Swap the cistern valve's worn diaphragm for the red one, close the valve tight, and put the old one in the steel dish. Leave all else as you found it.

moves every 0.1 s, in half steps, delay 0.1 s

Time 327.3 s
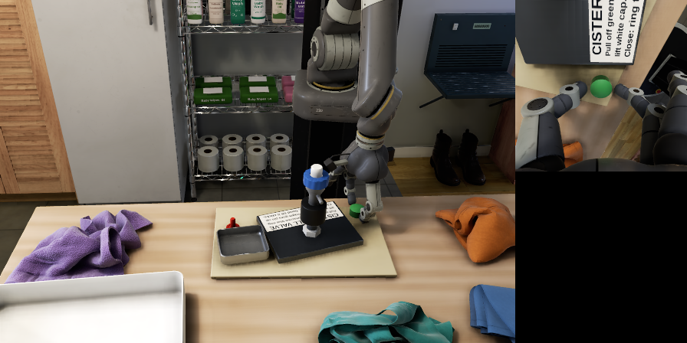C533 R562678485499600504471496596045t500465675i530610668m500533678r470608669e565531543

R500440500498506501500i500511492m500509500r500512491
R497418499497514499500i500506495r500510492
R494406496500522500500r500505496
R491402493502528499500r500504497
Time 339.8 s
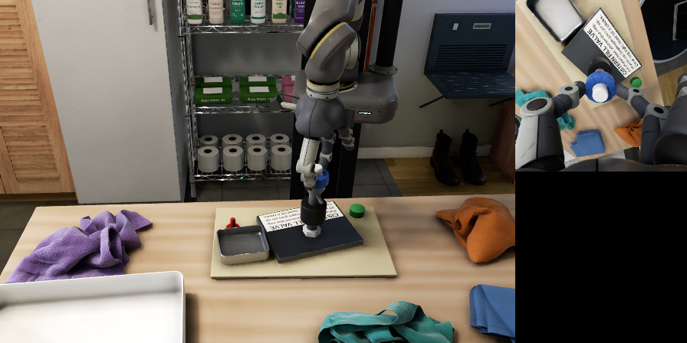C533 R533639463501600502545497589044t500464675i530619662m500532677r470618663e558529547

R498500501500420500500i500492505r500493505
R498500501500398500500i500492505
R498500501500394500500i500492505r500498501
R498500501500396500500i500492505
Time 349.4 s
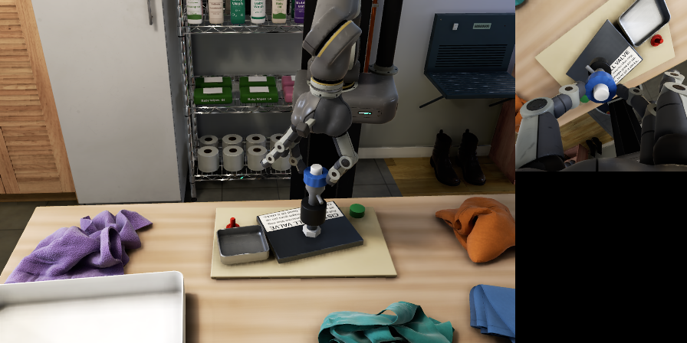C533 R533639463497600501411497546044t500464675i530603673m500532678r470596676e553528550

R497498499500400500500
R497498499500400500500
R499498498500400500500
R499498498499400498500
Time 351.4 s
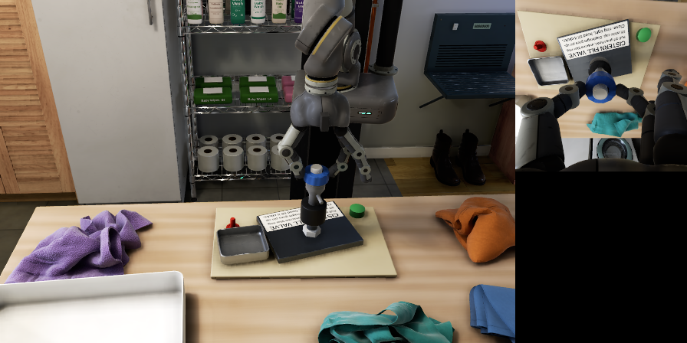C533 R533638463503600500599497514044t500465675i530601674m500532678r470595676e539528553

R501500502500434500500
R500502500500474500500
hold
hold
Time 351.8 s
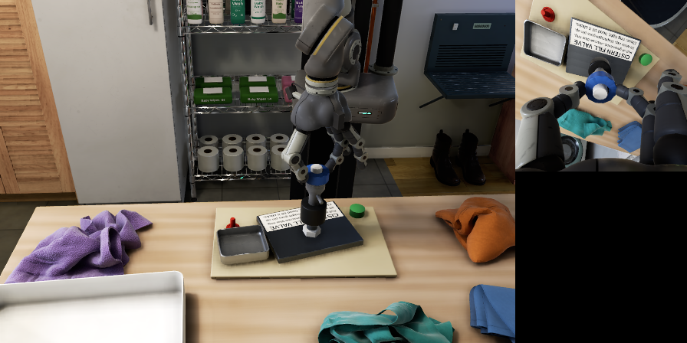C533 R533638463503600501586497552044t500465675i530601674m500532678r470595676e537528553

R500490500
R500480500
R500466500
R497456497500502500500
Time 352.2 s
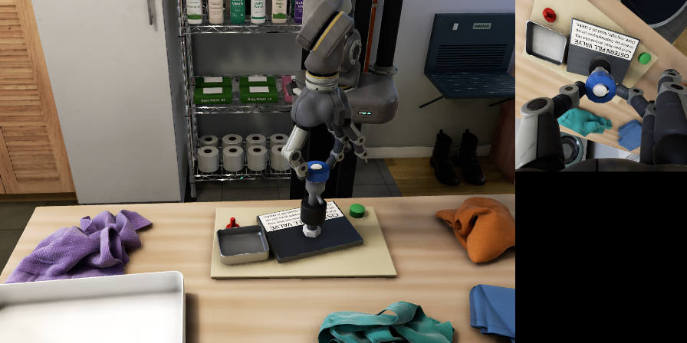C533 R533635463503600501586497551044t500465675i530601674m500532678r470595676e537528553

R481458475500516500500
R462472451502536499500
R448502433502552499500
R443530426500560500500
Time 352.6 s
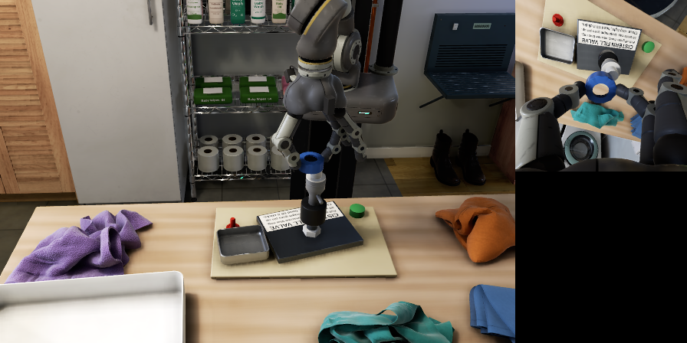C533 R527627456503600501594497534044t500465675i530601674m500532678r470595676e536529551

R445546428501566502500
R446554429500568500500
R447560431498566501500
R449562435498558501500
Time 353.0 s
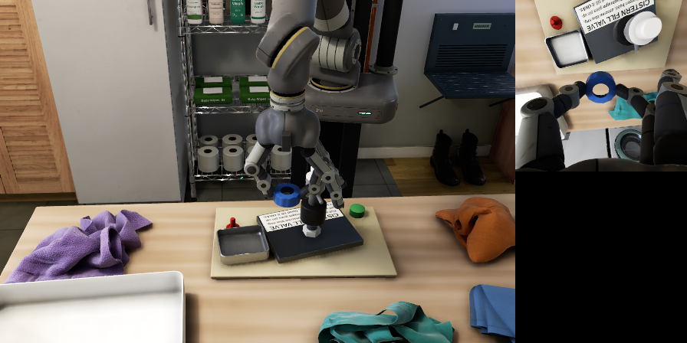C533 R515637440504600501599497485044t500465675i530601674m500532678r470595676e530540535

R452566438498542501500
R453572440496526502500
R455578445496512502500
R461582449
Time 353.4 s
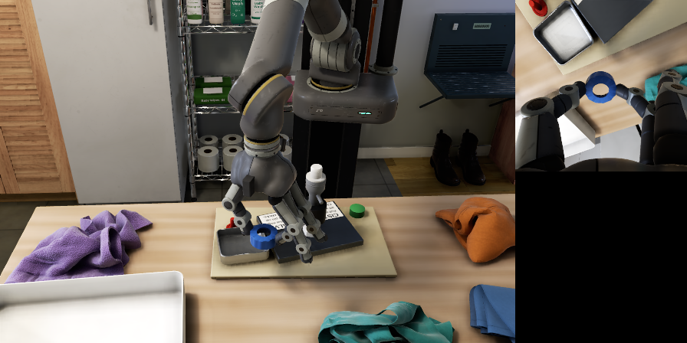C533 R504652427503600499591497458044t500465675i530601674m500532678r470595676e525554521

R469588457
R475592467
R485584480
R494570492
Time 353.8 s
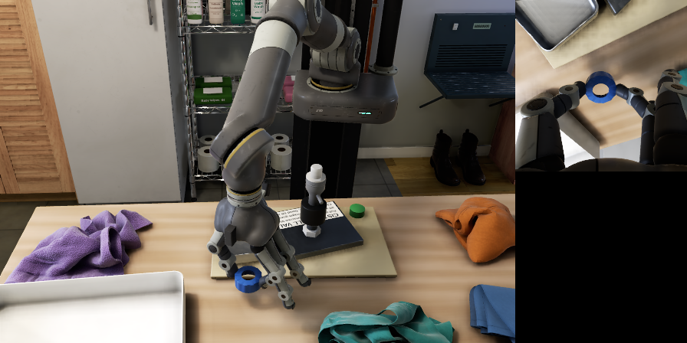C533 R498671418503600499590497457044t500465675i530601674m500532678r470595676e521570511

R499548498
R500528500
R500512500
hold
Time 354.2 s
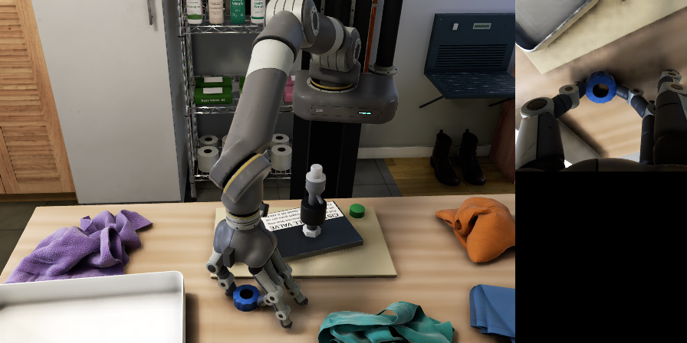C533 R498680418503600499590497457044t500465675i530601674m500532677r470595676e519576508

hold
Rt500523493i500505497m500465487
R501502502t500508498i500502499m500487497
Rt500499500i500501500m500501500
R500502500t500498500i500499500m500502500
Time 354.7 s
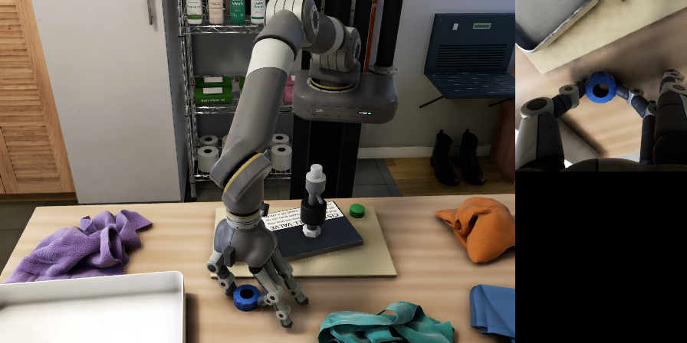C533 R498680418503600498590497457046t500464675i530603674m500533678r470595676e519576508

Rt500497500m500502500
Rt500496500i500498502m500503500
Rt500494500i500510494m500505500r500514493
Rt500496500i500516489r500517491
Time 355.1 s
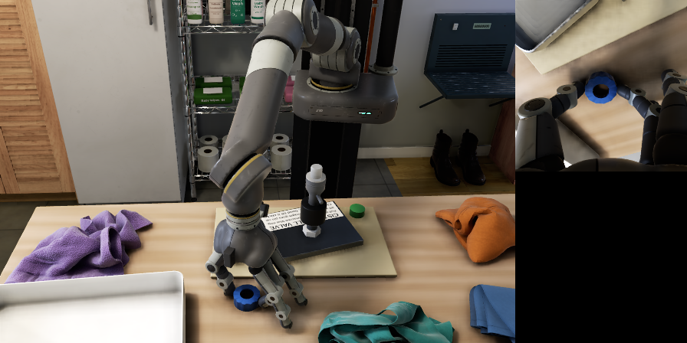C533 R498681418503600498590497458053t500461675i530601674m500537678r470595676e519576508

R500490500i500518487r500517490
R501462502500502500500i500514489r500516489
R504432505500508500500t500500501i500509492r500513490
R513410516500520500500i500505495r500509493
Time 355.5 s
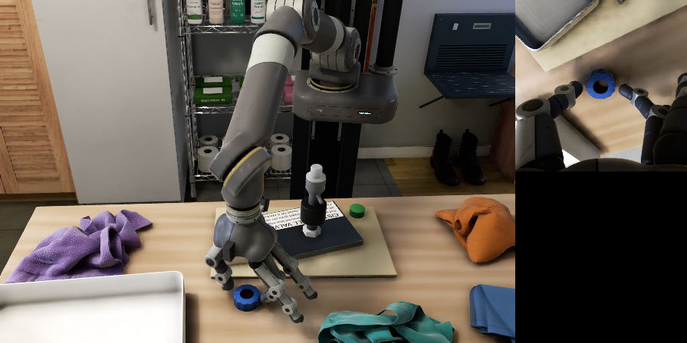C533 R498675418503600498590497456059t500458675i530620661m500540678r470618663e520574509

R522402527502530499500i500503497
R531404543502538499500r500502498e522420547
R540412553502542499500
R545418559502544499500r500501499
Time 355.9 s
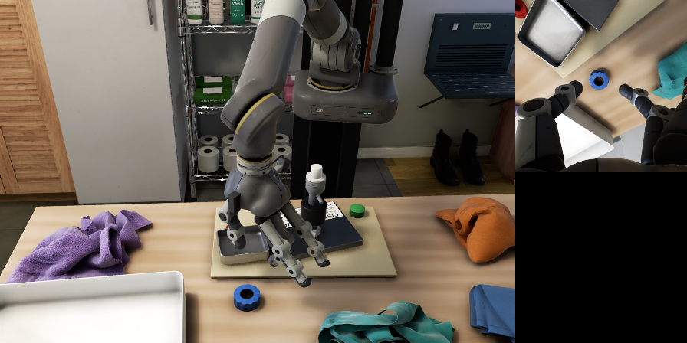C533 R503654425502600497577497436059t500458676i530624657m500540678r470623658e524559517

R550424561502546499500r500504496
R551430565500548500500r500504496
R554434571502548499500
R557438574501546497500
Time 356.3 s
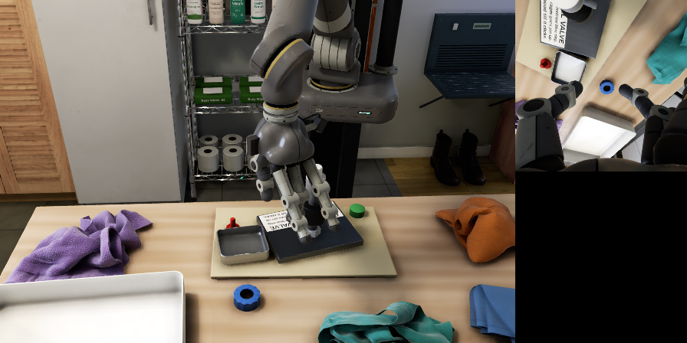C533 R514638439501600496549496413059t500458676i530624657m500540678r470622659e533541532

R560446575501544497500r500503497
R561454578502540499500r500503497
R560468575502534499500
R546494558502526499500
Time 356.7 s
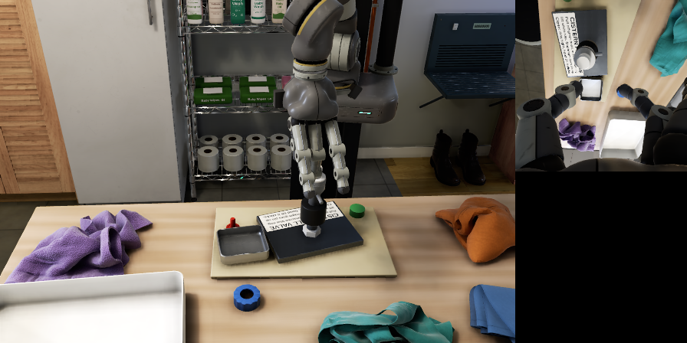C533 R527627456501600495519495402059t500458676i530624657m500540678r470621660e544528549

R529514538502516499500r500503497
R514514518504508498500
hold
Rr500503497
